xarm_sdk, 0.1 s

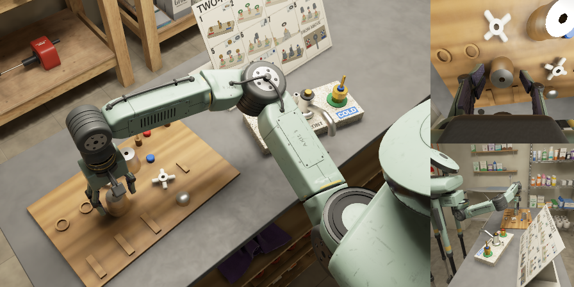R 692 209 58, 0 0 -100, -26 -96 0, 70. Base. Camera 172 435 943, 40 -44 -80, -75 -66 -1
arm.set_servo_cartesian([692.0, 208.9, 57.7, 179.8, -0.1, -15.2])
arm.set_gripper_position(494)
base.move(0.0, 0.0, 0.0)

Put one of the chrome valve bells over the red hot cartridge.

arm.set_servo_cartesian([691.9, 208.9, 52.9, 179.9, -0.1, -15.2])
arm.set_gripper_position(261)
base.move(-0.1, -0.1, 0.0)
